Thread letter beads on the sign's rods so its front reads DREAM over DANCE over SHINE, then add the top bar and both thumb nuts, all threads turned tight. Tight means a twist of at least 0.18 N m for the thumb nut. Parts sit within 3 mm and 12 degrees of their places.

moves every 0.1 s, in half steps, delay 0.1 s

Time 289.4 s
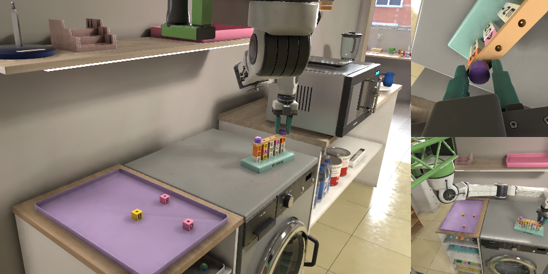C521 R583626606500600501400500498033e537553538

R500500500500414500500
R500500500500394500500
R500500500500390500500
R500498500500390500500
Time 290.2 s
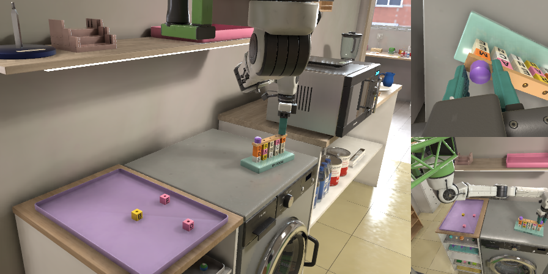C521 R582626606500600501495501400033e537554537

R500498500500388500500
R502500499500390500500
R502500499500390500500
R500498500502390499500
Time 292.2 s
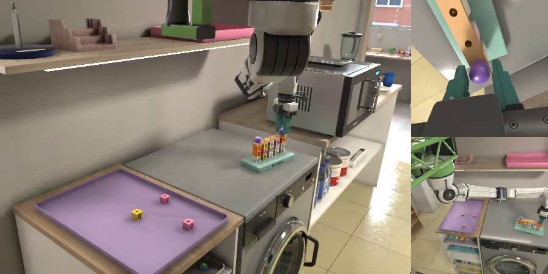C521 R583626605499600500449499586033e538558536

R500498500500500500482
hold
hold
hold
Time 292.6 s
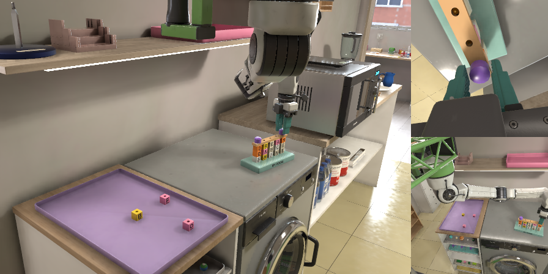C521 R582626605499600500449499586026e538558536

R500500500
hold
R500500500500508500500
R500500500500544500500
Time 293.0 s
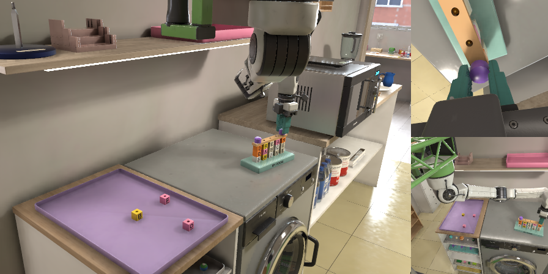C521 R582626605499600500451499587025e538558536

R500500500500582500500
R500500500500602500500
R500500500500606500500
R500500500500608500500
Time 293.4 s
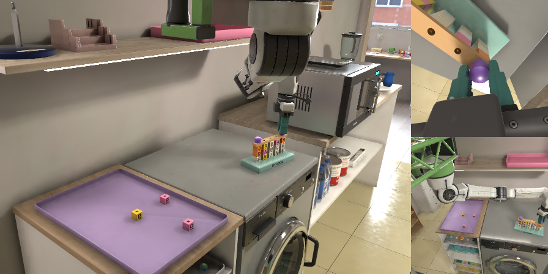C521 R582626606500600501516499599025e538558536

R500500500500608500500e498490504
R500500500498606501500
R500500500499606503500
R500500500499606503500
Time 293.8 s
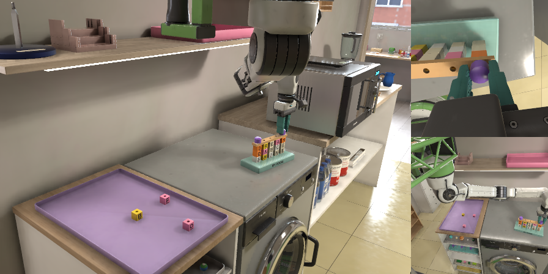C521 R583626606500600501580500559025e538557536

R499500498498606501500
R499500498498608501500
R499500498499608503500e498490504
R499500498499606503500
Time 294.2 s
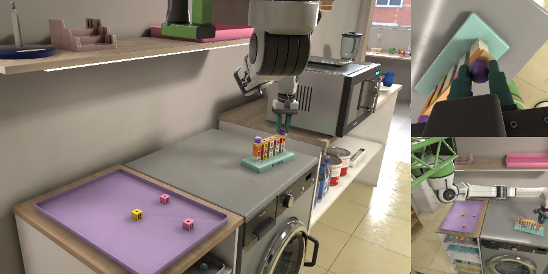C521 R583626606500600501599500485025e537556537

R499500498499606503500
R499500498499606503500
R499500498499608503500
R499500498499608503500
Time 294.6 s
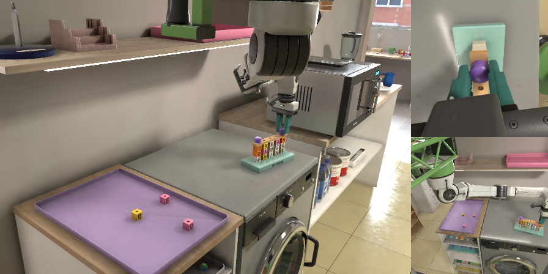C521 R583626606500600501561500420025e537555537

R499500498501606502500
R499500498501606502500e496490505
R499500498501608502500
R499500498499608503500
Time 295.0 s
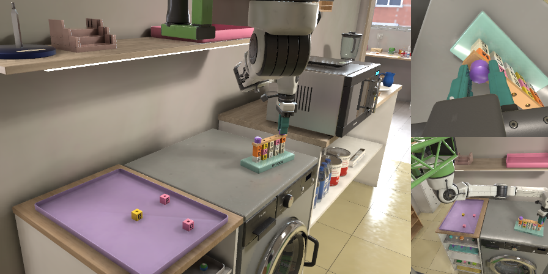C521 R583626606500600501487501401025e537553538

R500500500499606503500
R500500500501606502500
R500500500500606500500
R497500499498606501500
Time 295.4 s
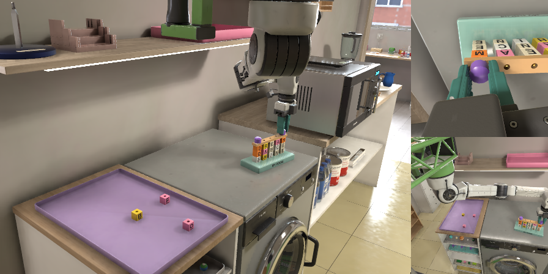C521 R583626605500600501421500438025e537553538

R500498500500600500500
R500498500501564502500
R500498500501526502500
hold
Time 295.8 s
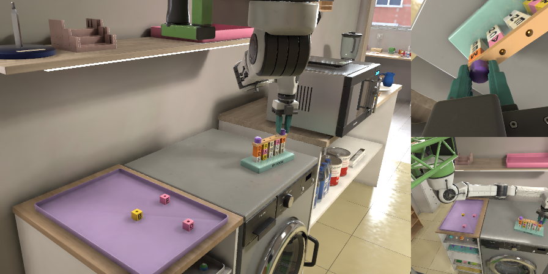C521 R583626605500600501402500482025e536553538

hold
R500498500500498500510
R500498500500498500508
hold
hold
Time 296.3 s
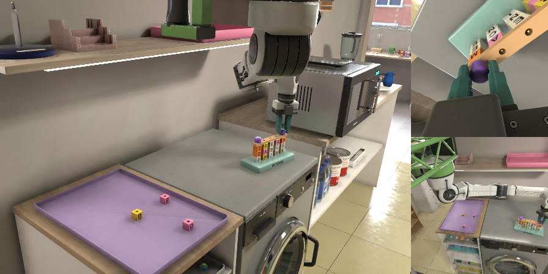C521 R583626605500600501402500481025e536553538

hold
hold
R500500500500494500500
R500500500500458500500e501494502
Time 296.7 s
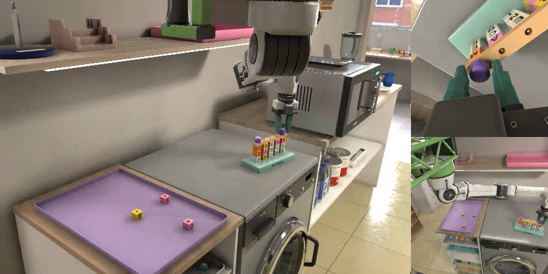C521 R583626606500600501402500481033e536553538

R500500500500416500500
R500500500500396500500
R501502497500394500500
R500500500500392500500
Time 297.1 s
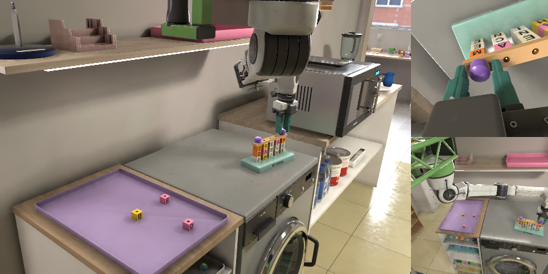C521 R583626606500600501429500429033e537553538

R500498500502392499500
R500500500502392499500e498500501
R499500498499392498500
R500498500499392498500
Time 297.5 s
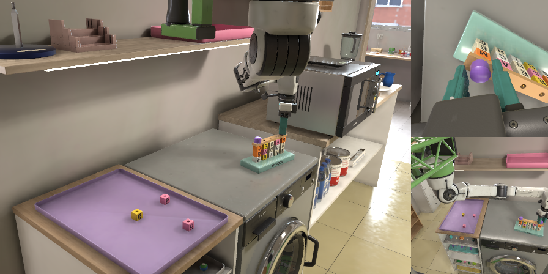C521 R582626606500600501500501400033e537554537

R500500500500392500500
R500500500500392500500
R500500500500392500500
R500500500500392500500e502500499
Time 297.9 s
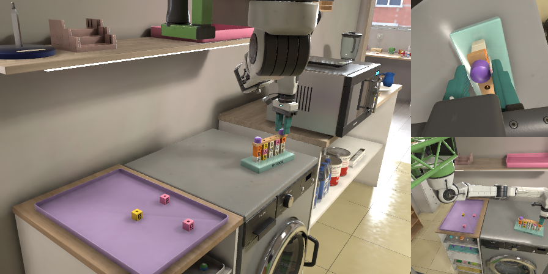C521 R582626606500600500571500429033e538555537

R500500500502394499500
R500498500502394499500
R500498500500392500500
R502500499500392500500
